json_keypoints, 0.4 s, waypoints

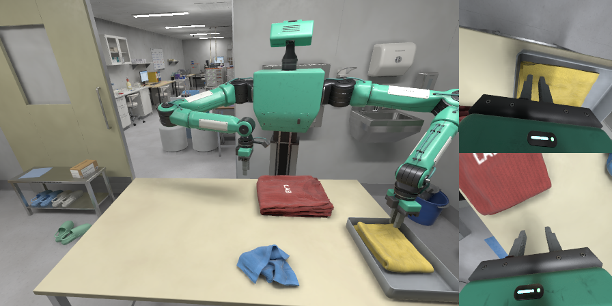R 384 -136 200, 0 0 -100, 100 4 0, 41. L 415 469 66, 4 0 -100, 96 26 4, 14. Base. Camera 1206 69 679, -86 -30 -42, -31 95 -4
{"right": {"points": [383.5, -136.7, 320.3, 353.1, -137.3, 200.3, 413.9, -134.9, 200.3]}, "left": {"points": [410.0, 469.0, 186.1, 431.5, 473.7, 66.9, 399.0, 464.8, 65.5]}, "base": [0.0, 0.0, 0.000]}

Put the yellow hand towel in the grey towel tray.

{"right": {"points": [383.6, -136.9, 320.3, 353.2, -137.3, 200.3, 413.9, -135.0, 200.3]}, "left": {"points": [407.2, 470.5, 168.6, 427.4, 476.3, 49.3, 394.9, 467.4, 48.1]}, "base": [0.1, -0.1, 0.000]}
